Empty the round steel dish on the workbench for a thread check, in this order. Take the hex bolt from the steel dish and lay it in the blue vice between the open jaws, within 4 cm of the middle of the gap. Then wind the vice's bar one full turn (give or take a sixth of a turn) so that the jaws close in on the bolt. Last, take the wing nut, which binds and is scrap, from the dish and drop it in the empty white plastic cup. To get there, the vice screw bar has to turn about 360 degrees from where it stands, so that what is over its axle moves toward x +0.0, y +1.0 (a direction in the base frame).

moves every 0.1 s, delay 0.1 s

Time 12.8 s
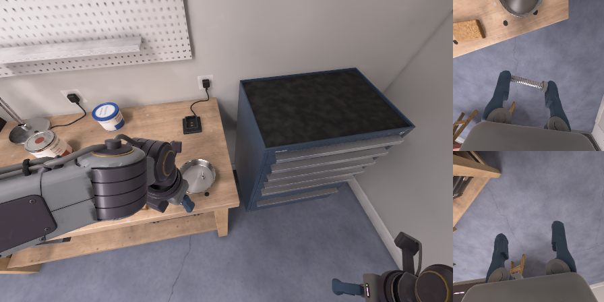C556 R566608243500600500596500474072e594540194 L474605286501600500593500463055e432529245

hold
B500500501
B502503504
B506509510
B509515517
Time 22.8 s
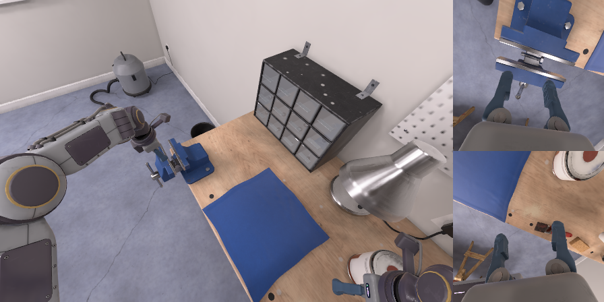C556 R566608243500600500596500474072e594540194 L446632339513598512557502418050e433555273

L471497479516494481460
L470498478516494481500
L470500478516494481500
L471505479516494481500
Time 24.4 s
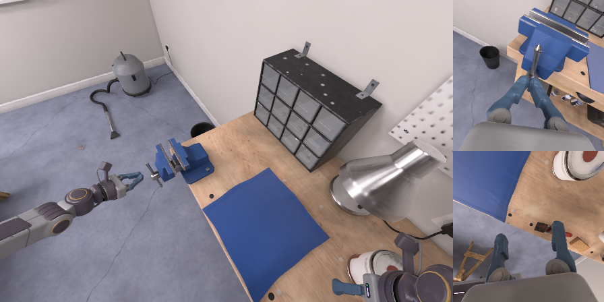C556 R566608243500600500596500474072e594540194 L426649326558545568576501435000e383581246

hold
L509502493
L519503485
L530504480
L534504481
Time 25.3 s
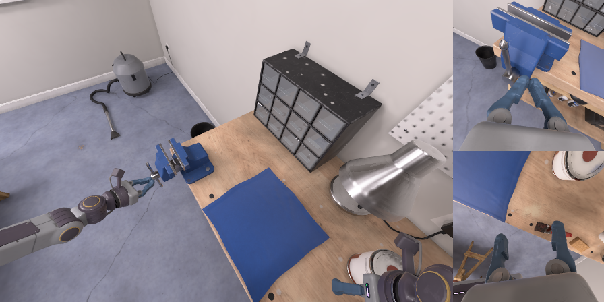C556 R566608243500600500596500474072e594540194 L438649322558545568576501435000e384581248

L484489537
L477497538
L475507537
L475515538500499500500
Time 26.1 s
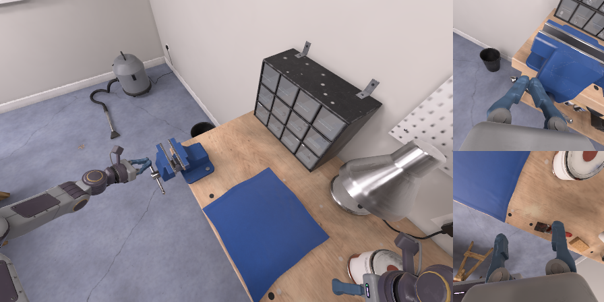C556 R566608243500600500596500474072e594540194 L428652343558546568576500435000e394585262

L504546500
L510546490
L514542481
L518537473
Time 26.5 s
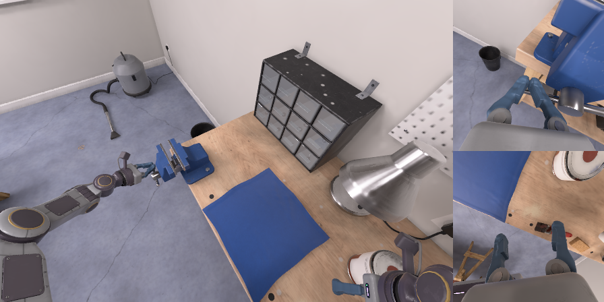C556 R566608243500600500596500474072e594540194 L429665344558545568576500435000e399597266

L522528466
L525519462
L527507460e489490493
L529497459
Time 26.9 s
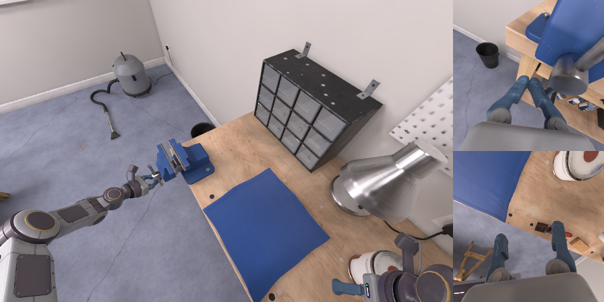C556 R566608243500600500596500474072e594540194 L434674336558545568576500435000e400600266

L528484463
L525474468
L520465475
L516459482
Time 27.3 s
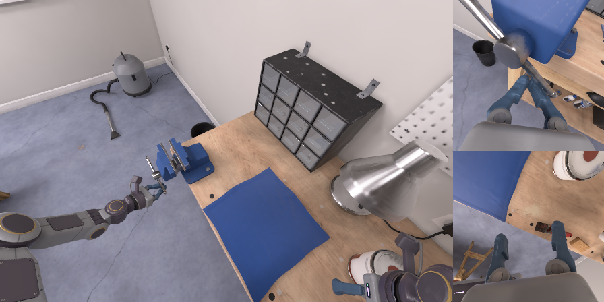C556 R566607243500600500596500474072e594540194 L441671325557546568577500436000e395594263

L510455491
L507455498
L502456506e481488471
L495459513e484494474
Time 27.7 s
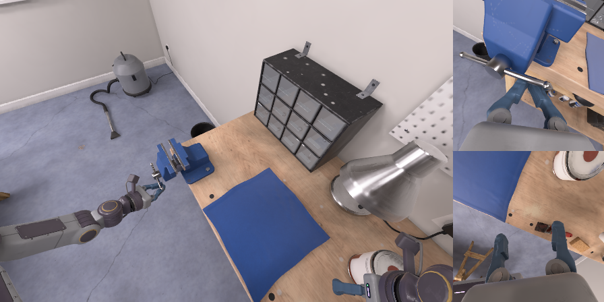C556 R566607243500600500596500474072e594540194 L444659321557546568577500436000e388586255

L491465520
L489472523
L488480523
L486486520
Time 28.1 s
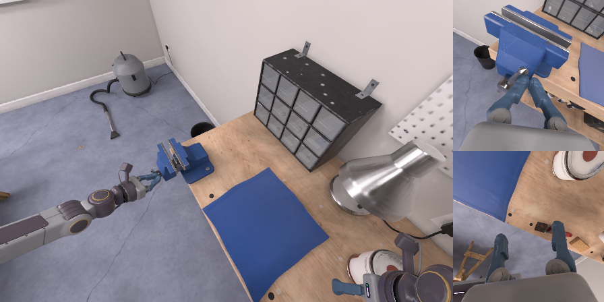C556 R566608243500600500596500474072e594540194 L441649326558546568576500435000e384584249

L482491509
L480496495
L478500484e479543453
L480502479e483554448
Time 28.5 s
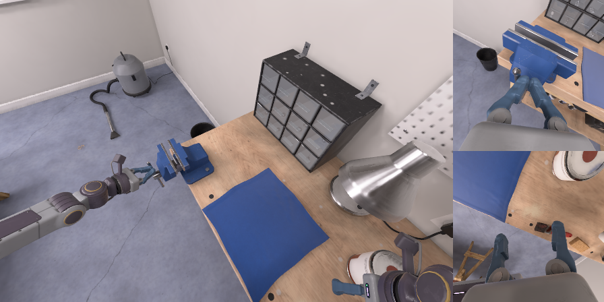C556 R566608243500600500596500474072e594540194 L436645330557546568576500435000e383585247

L485501484e490544460
Le496525476
hold
L499500499
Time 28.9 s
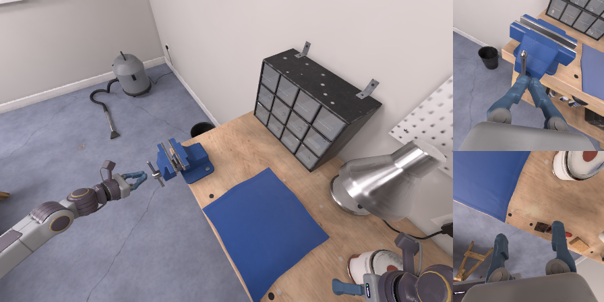C556 R566608243500600500596500474072e594540194 L431645324558546568576500435000e379598234

hold
hold
L499488499499501501500
L498475497497503504500
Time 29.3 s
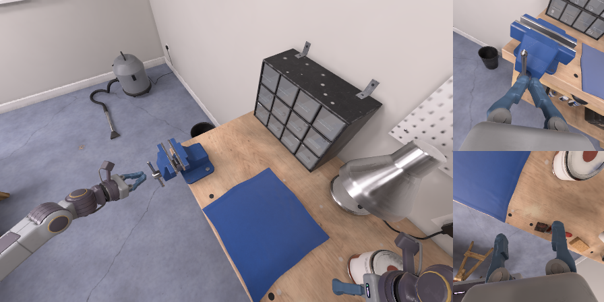C556 R566607243500600500596500474072e594540194 L430645324558546568576500435000e379599233

L500463496494506509500
L505459494492510514500
L516461493490512518500
L528466493489513520540
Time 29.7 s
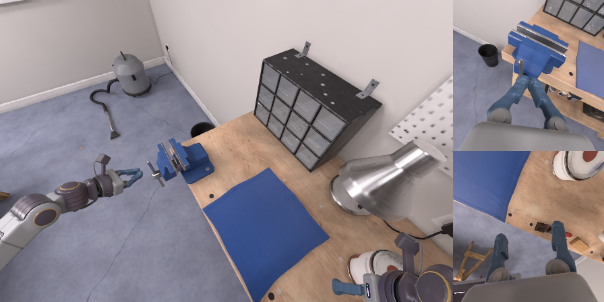C556 R566607243500600500596500474072e594540194 L430636323557553563573502431000e379597233

L538475492488513521540
L544484490488513521540
L546490485488513521540
L545494479489513521540
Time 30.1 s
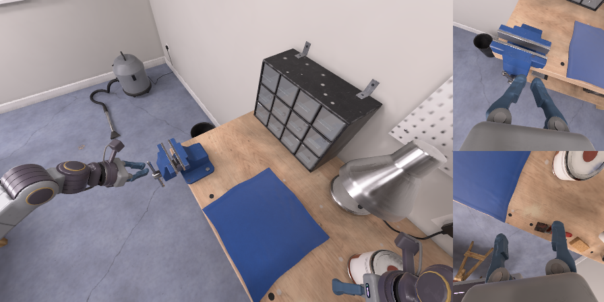C556 R566608243500600500596500474072e594540194 L440627321552571548561508421012e382584244

L542496473489513520500
L539498469489513520500
L536499465488513520500
L535500462488513520500
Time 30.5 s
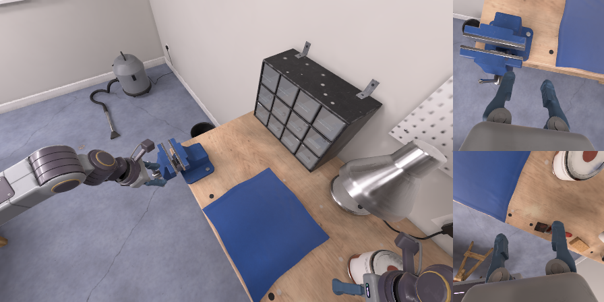C556 R566608243500600500596500474072e594540194 L454626313540586532548510413048e392569255

L533500460488513520500
L531500459488513520500
L529500458488513520500
L528500458488513520500
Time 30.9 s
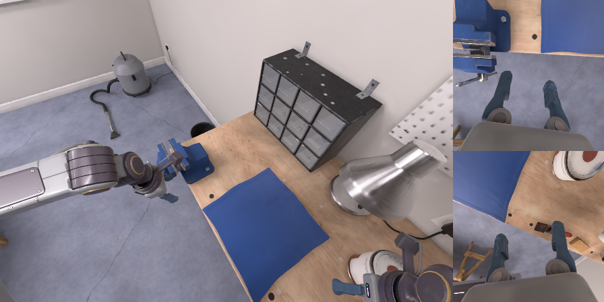C556 R566608243500600500596500474072e594540194 L464626301523596516533508406052e405557262

L525500461489512518500
L521501466491510515500
L514501477494507510500
hold
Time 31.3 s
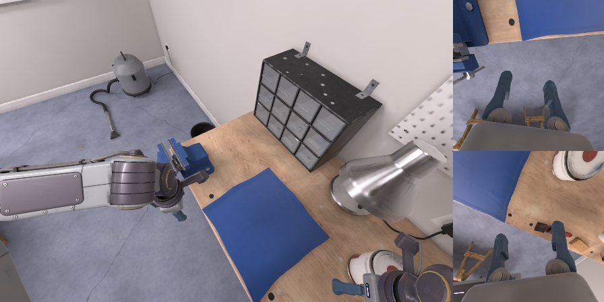C556 R566607243500600500596500474072e594540194 L473626289505600503520502402052e421549266

L503500495
hold
hold
hold
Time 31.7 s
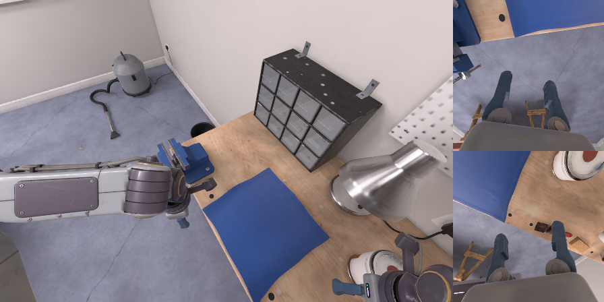C556 R566607243500600500596500474072e594540194 L474626286500600500516500401052e425547266

hold
B499496496
B497491488
B495484478
B493477469
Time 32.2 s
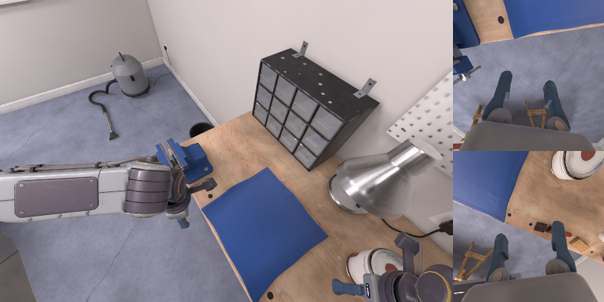C556 R566608243500600500596500474072e594540194 L474626286500600500516500401052e426547266

B492470461
B490464453
B487458446
B485454439
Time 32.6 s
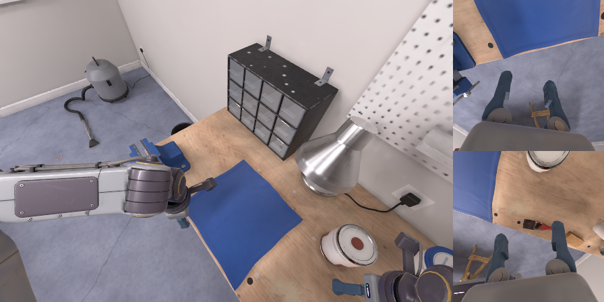C556 R566608243500600500596500474072e594540193 L474626286500600500516500401052e426547266

B483449433
B482446427
B481442423
B479440419
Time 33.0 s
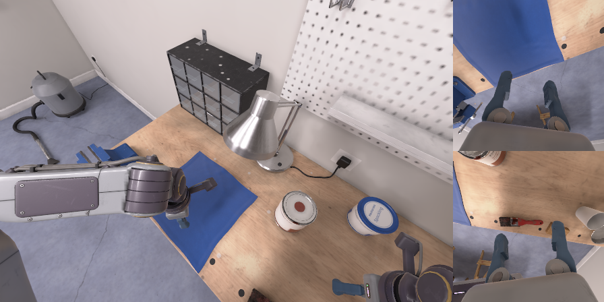C556 R566608243500600500596500474072e594540193 L474626286500600500516500401052e426547266

B478437417
B478436415
B478436414
B478436414
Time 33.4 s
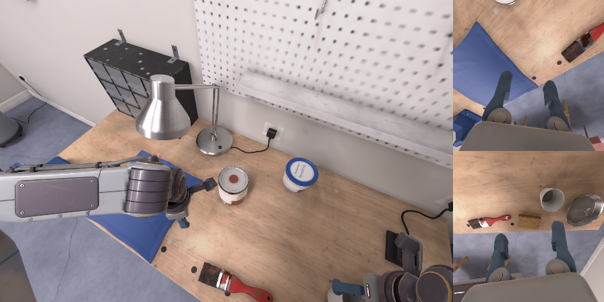C556 R566607243500600500596500474072e594540194 L474626286500600500516500401052e425547266

B478437416
B479438418
B480441421
B481444425
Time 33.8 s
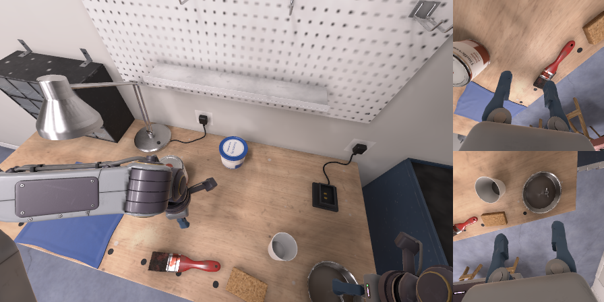C556 R566607243500600500596500474072e594540194 L475626286500600500516500401052e425547266

B483448430
B484452436
B486456442
B488461449
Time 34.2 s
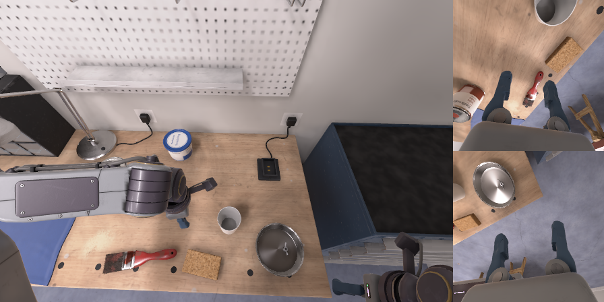C556 R566607243500600500596500474072e594540194 L475626286500600500516500401052e425547266

B491468457
B493474466
B494481474
B496487483
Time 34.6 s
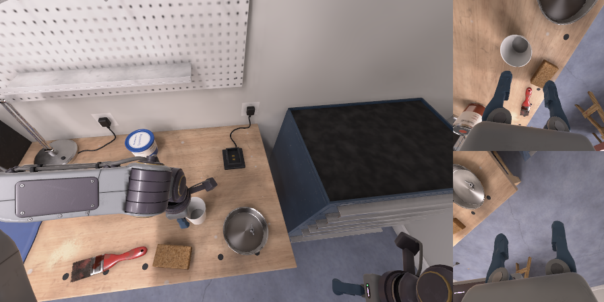C556 R566607243500600500596500474072e594540194 L475626286500600500516500401052e425547266

B498494492
hold
hold
hold
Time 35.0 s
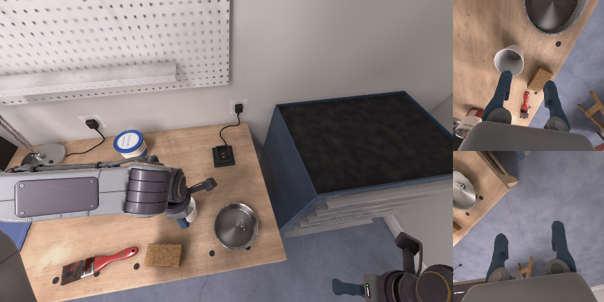C556 R566607243500600500596500474072e594540194 L474626286500600500516500401052e425547266

hold
L514503500
L529506500
L547510500500501500500
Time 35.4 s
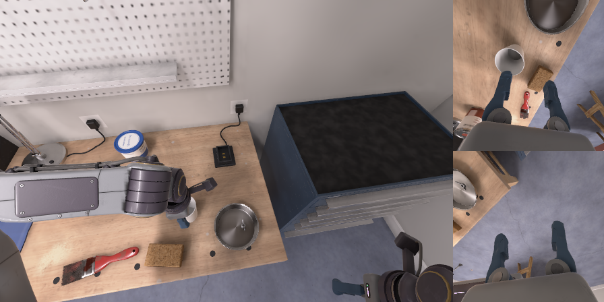C556 R566607243500600500596500474072e594540194 L475626286500600500516500401052e426547266

L559513500
L566516500
L570518500
L569524500500501499500
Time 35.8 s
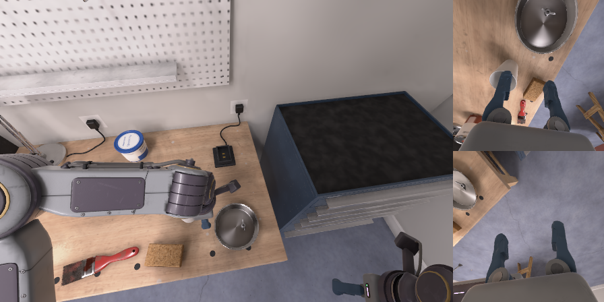C556 R566607243500600500596500474072e594540194 L491629286500600500516500401052e442549270

L565530500
L553537499
L540541499e541533503
L525539500e527530504
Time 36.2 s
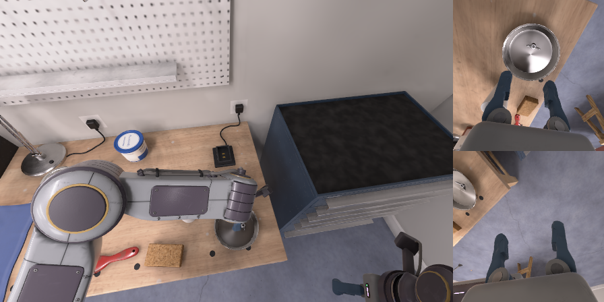C556 R566607243500600500596500474072e594540194 L511638286499600499515499401052e462555270

L514533500e515525505
L506522500
hold
hold
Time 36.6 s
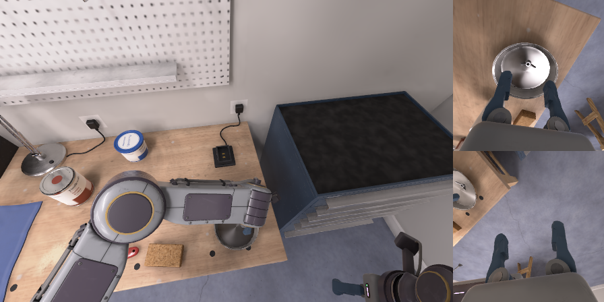C556 R566608243500600500596500474072e594540194 L518648286500600499515499401052e469564271

hold
hold
L499509501500501500500
L499519501
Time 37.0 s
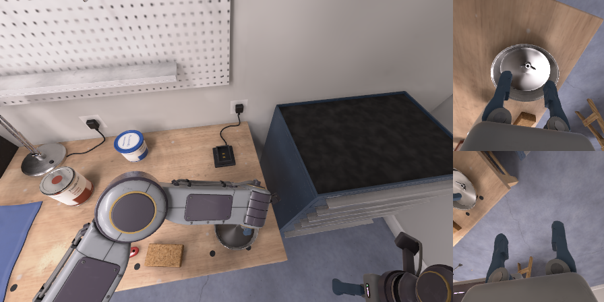C556 R566607243500600500596500474072e594540194 L518650286500600500515500401052e469565272

L499527501
L499530501
L499528500
L500525500
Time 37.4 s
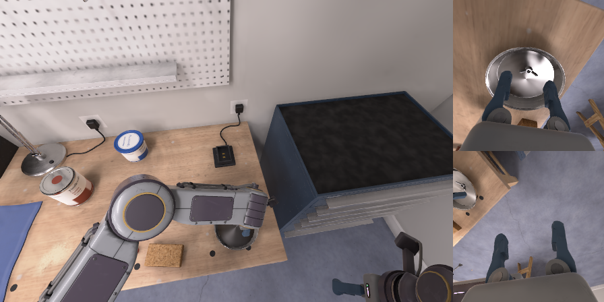C556 R566607243500600500596500474072e594540194 L517657286500600500514500401052e471569273

L500521500
L500517500
L500511500
hold
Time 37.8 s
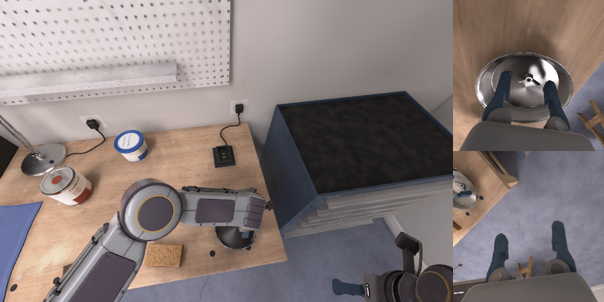C556 R566607243500600500596500474072e594540194 L517664287500600500514500401052e472573273

hold
L500500500500501501460
L500500500500501501460
L500500500500500500460
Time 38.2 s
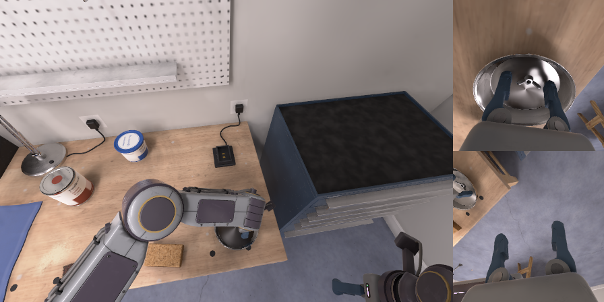C556 R566607243500600500596500474072e594540194 L517665286500600500514500401052e473574273

L500500500500500500460
L500500500500500500460
L500500500500500500464
hold
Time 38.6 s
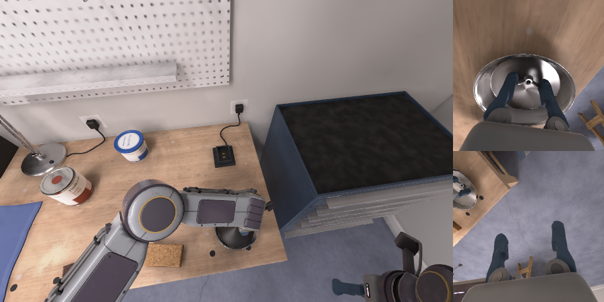C556 R566607243500600500596500474072e594540194 L517665286500600500513500401034e473574273

hold
hold
hold
hold
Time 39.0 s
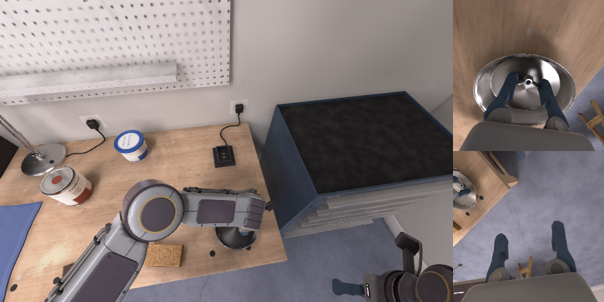C556 R566607243500600500596500474072e594540194 L517665286500600500514500401033e473574273

hold
L500492500
L500483500
L500471500
L500463501
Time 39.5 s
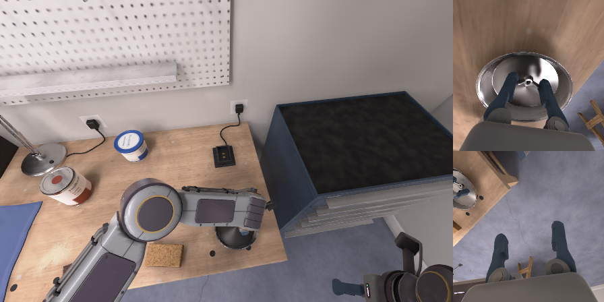C556 R566607243500600500596500474072e594540194 L517662286500600500513500401033e472573273

L498454501
L493448502e484468495
L482445503e474465496
L470446506e464465497
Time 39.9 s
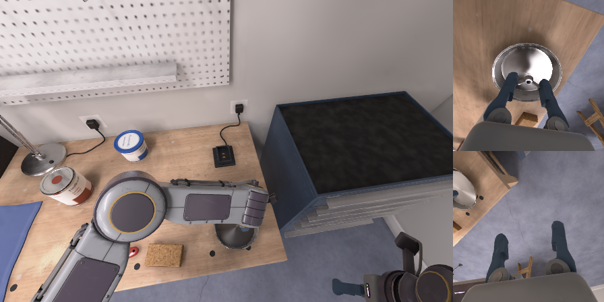C556 R566607243500600500596500474072e594540194 L516648287500600500514500401033e469564272

L455455510e454468499
L444467512e447475500
L438481513e444482501
L437491513e446489501
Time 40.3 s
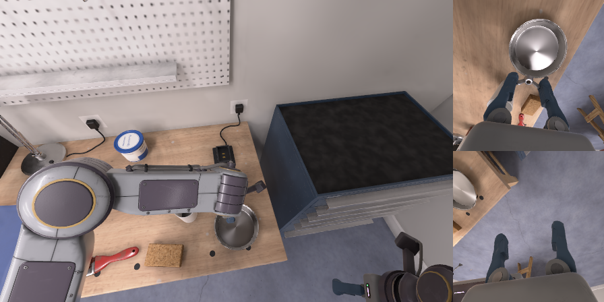C556 R566607243500600500596500474072e594540194 L503634290500600500513500401033e456554271

L442497511e451494500
L448499511
L457500509
L465500507
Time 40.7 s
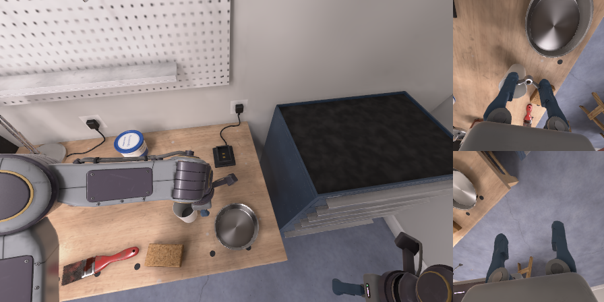C556 R566608243500600500596500474072e594540194 L485633293500600500514500401033e440551271

L477501504
hold
hold
hold
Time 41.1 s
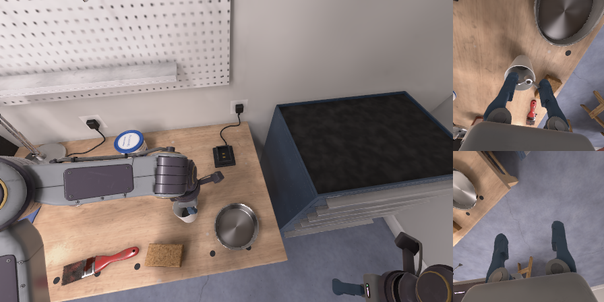C556 R566608243500600500596500474072e594540194 L478633295500600500514500401033e433551270

hold
L490504502
L481509504
L476517505
L478522504
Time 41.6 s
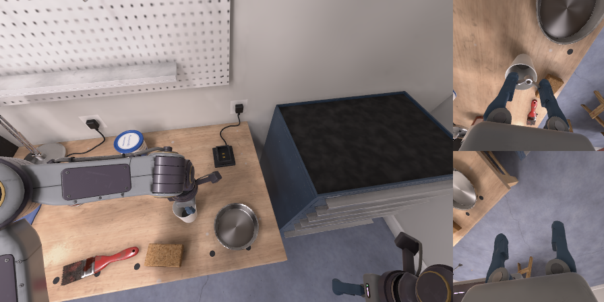C556 R566608243500600500596500474072e594540194 L476634295500600500513500401033e431551270

L485523503
L491521501501500500517
L495515500
hold
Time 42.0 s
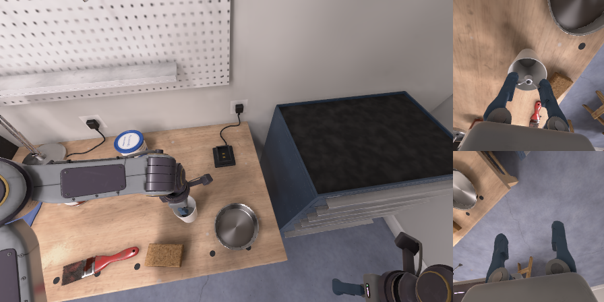C556 R566608243500600500596500474072e594540194 L470641296500600500514500401033e428554272

L499503500500500500500
hold
hold
hold
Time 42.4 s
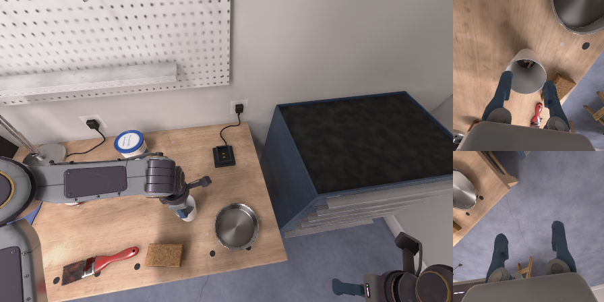C556 R566608243500600500596500474072e594540194 L469643296500600500513500401050e428555272

hold
hold
L500488500500500500522
L500475500
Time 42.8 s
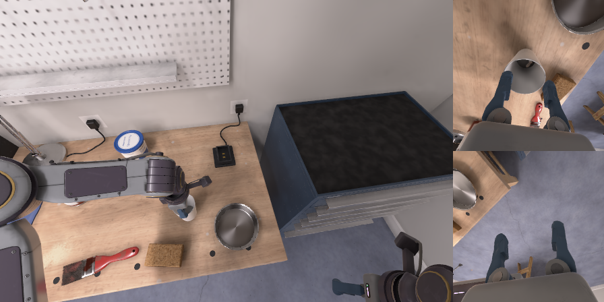C556 R566608243500600500596500474072e594540194 L469643296500600500513500401050e428555272

L500459500e495482487
L500450500e495478483
L500446500e497477482
L500447500e499477481
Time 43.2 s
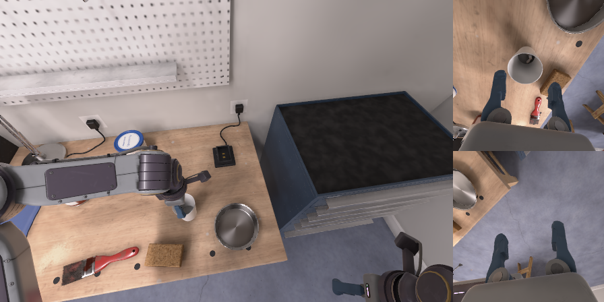C556 R566608243500600500596500474072e594540194 L469633296500600500513500401072e426551269

L500454500e502480483
L501462500e503484486
L501475500
hold
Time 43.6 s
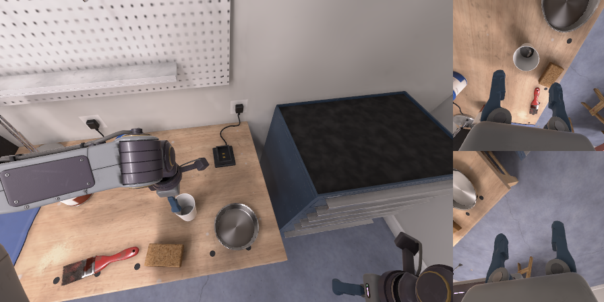C556 R566608243500600500596500474072e594540194 L469618296500600501513500401072e426544263

hold
hold
hold
hold
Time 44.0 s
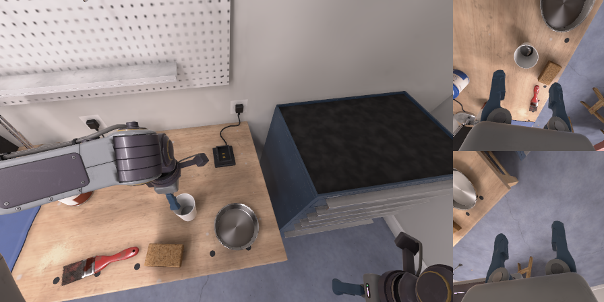C556 R566607243500600500596500474072e594540194 L470614296500600500513500401072e426543262

hold
hold
hold
hold
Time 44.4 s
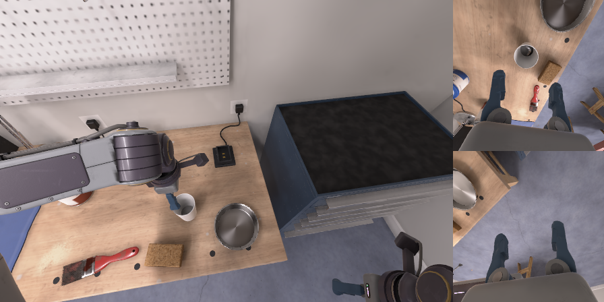C556 R566607243500600500596500474072e594540194 L470614296500600500513500401072e426543262

hold
hold
hold
hold
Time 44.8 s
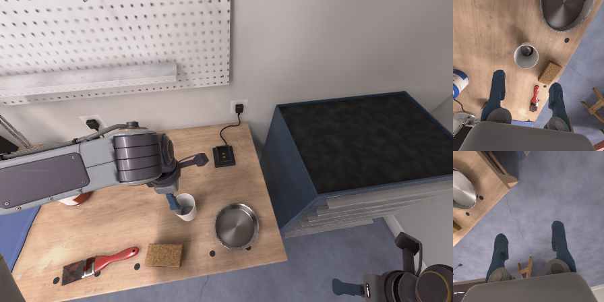C556 R566607243500600500596500474072e594540194 L470614296500600500513500401072e426543262

done
